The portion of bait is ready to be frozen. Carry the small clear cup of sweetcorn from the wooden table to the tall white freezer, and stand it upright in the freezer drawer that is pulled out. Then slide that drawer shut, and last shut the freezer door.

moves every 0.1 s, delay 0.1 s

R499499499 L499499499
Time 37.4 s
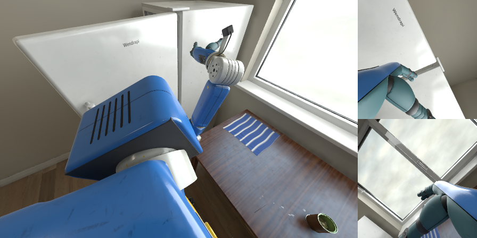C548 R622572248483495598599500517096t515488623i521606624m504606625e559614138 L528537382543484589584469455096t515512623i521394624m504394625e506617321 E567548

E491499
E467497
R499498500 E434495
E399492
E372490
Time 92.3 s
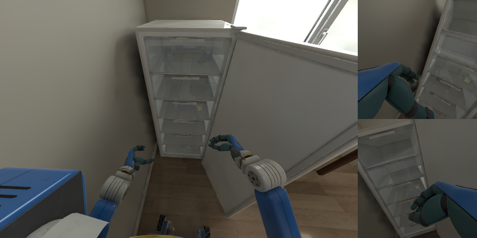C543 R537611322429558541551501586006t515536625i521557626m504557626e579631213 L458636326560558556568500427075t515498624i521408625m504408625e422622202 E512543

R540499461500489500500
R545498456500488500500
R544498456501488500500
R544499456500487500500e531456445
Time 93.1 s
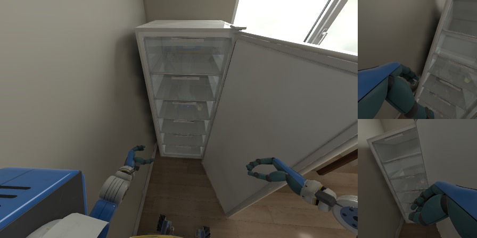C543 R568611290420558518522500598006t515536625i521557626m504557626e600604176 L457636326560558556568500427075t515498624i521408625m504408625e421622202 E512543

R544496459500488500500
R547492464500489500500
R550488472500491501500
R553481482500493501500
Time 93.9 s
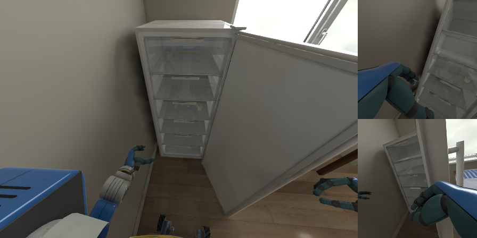C543 R608599272418557504504499600006t515536625i521557626m504557626e611593178 L457636326560558556568500427075t515498624i521408625m504408625e421622202 E512543

R548466516500504500500
R547466517500504500500
R548465517500504499500e526471528
R547465517500504499500
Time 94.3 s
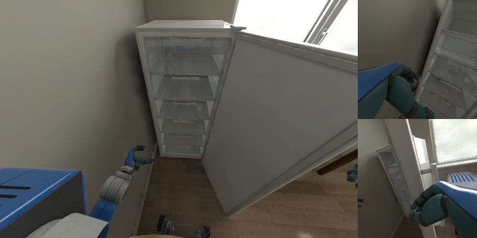C543 R627586278418557507509500600006t515536625i521557626m504557626e621584189 L457636326560558556568500427075t515498624i521408625m504408625e421622202 E512543

R547465518500504499500
R543464523500504500500
R535464530500504500500
R517466540
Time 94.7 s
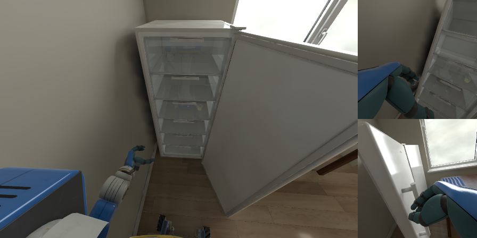C543 R646573287419557511514500599006t515536625i521557626m504557626e629572204 L457636326560558556568500427075t515498624i521408625m504408625e420622202 E512543

R499469548500502499500
R482476552
R472479552
R463484545e502495522
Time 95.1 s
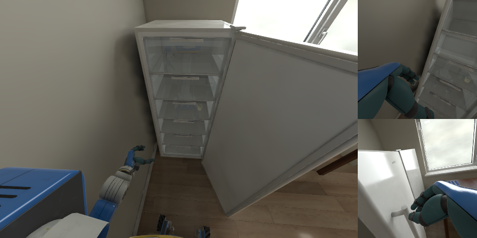C543 R645562305419557513515500599006t515536625i521557626m504557626e632565218 L457636326560558556568500427075t515498624i521408625m504408625e420622202 E512543

R457487536e501498512
R456492519e500501497
R457496505
R464498496
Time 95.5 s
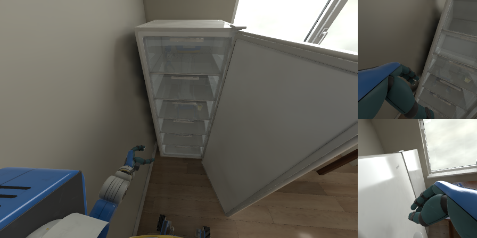C543 R630558317419558513516500599006t515536625i521557626m504557626e632564218 L457636326560558556568500427075t515498624i521408625m504408625e421622202 E512543

R470499495
R472499499500500501500
R465500504
R455500509500500501500
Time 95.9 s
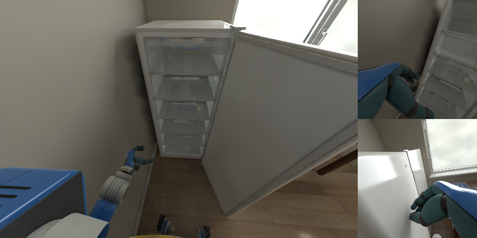C543 R619558317419557513516500599005t514537624i521557626m504557626e631567215 L457636326560558556568500427075t515498624i521408625m504408625e420622202 E512543

R446500512t502499500e500500499
R439500515e501496503
R438500518501501501500e501495509
R439500522t503499501e502492514
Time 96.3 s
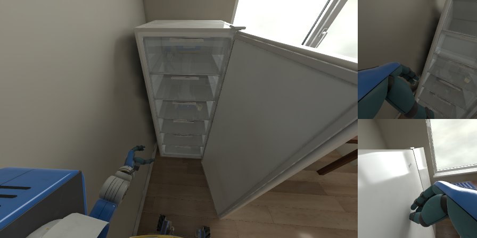C543 R599559322419557513516500599005t514537624i521557626m504557626e632565216 L457636326560558556568500427075t515498624i521408625m504408625e420622202 E512543

R441500525501502502500e501491523
R443501528e501491529
R445500530500502502500t502500500e499494536
R446502533500503502500t500501500e496498544
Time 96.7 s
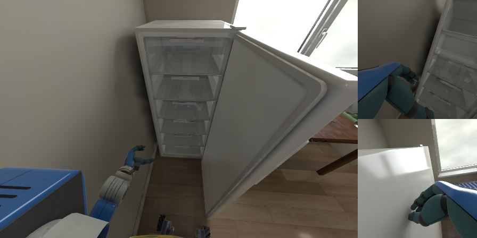C543 R577560332418555515518500598006t516536625i521555625m504557626e632562228 L457636326560558556568500427075t515498624i521408625m504408625e421622202 E512543

R448501536501503501500e492504549
R450501538501503501500t499501500
R452501540501504501500i500503501
R456502541500505501500i500504501
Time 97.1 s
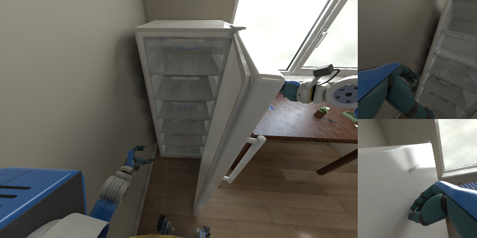C543 R558561347417553518521500598004t516537625i521554625m504557626e628564247 L457636326560558556568500427075t515498624i521408625m504408625e421622202 E512543

R459501542501505501500
R463501542501505501500i501505502
R466501542501505502500
R471502542500506501500i501506502
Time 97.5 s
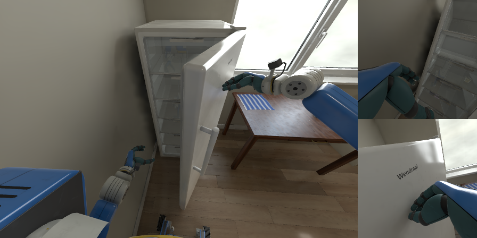C543 R543561363418552523527500596004t516537625i521555625m504557626e619568266 L457636326560558556568500427075t515498624i521408625m504408625e421622202 E512543

R473502542500506501500
R476502541501507501500
R478501540501507501500
R481502539501507501500
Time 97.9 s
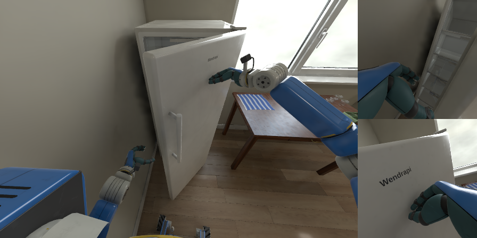C543 R534563380419550530534500594005t516537625i521556625m504557626e607569280 L457636326560558556568500427075t515498624i521408625m504408625e421622202 E512543

R483501539501507501500
R486502538501508501500i500505501
R487501537501508501500e471495522
R489502536501508501500e471494520
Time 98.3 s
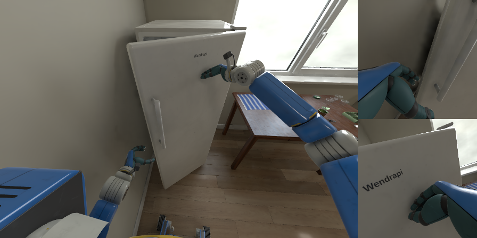C543 R528563395421549538543500590005t516537625i521556625m504557626e596568289 L457636326560558556568500427075t515498624i521408625m504408625e421622202 E512543

R490502534501508501500e471494518
R492502532501508501500
R493501530501508501500
R495501527501508501500i501505501
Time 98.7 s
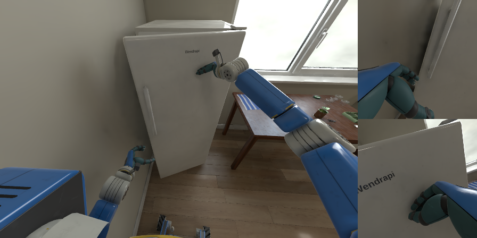C543 R524564409425547546552500586005t516537625i521557625m504557626e585566296 L457636326560558556568500427075t515498624i521408625m504408625e421622202 E512543

R496501524501508501500
R497500521501507501500
R497500519500506501500
R497499516500505501500i500501501
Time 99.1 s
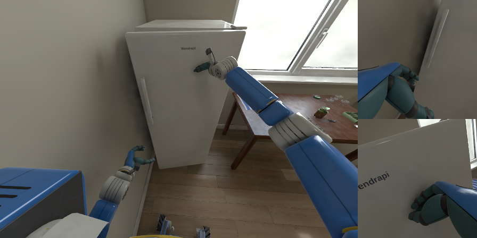C543 R523565419429545553560500580007t516537625i522560626m504557626e575564300 L457636326560558556568500427075t515498624i521408625m504408625e421622201 E512543

R498499513501505500500i500500501
R498499511501504500500i499499500
R499500508501503500500i499497499
R499499506500503500500i499497499
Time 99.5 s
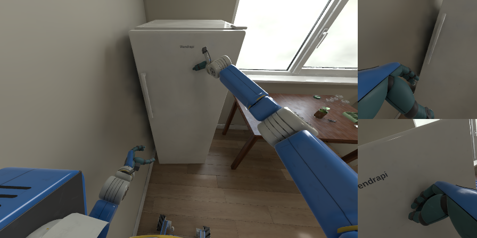C543 R522566425432545557564500577007t516537625i521560626m504557626e568561301 L457636326560558556568500427075t515498624i521408625m504408625e421622201 E512543

R500499504
R500498503500502500500i500498500
R500498502
R500498501
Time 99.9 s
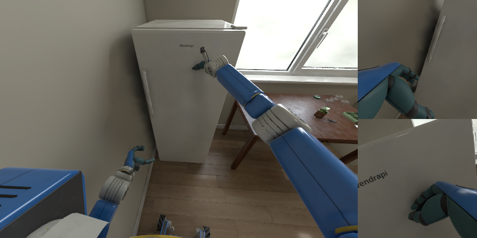C543 R522566427433545559566500575005t516537625i521557626m504557626e565560302 L457636326560558556568500427075t515498624i521408625m504408625e422622201 E512543

hold
hold
hold
hold
